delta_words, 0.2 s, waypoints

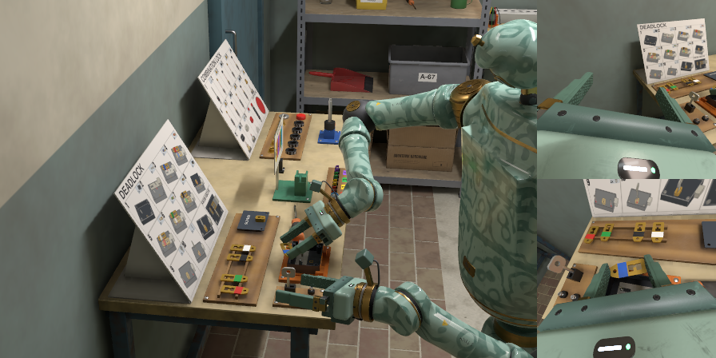R 44 913 1500, -82 55 -17, -20 0 98, 60. L 45 787 1145, -91 7 41, 41 30 86, 110. Base. Camera 966, 0 44 90, 100 1 0

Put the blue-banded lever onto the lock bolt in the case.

R right 19 down 2 away 3 tipaway 1 cw 13 tipright 4 close 10 L right 0 B500500500
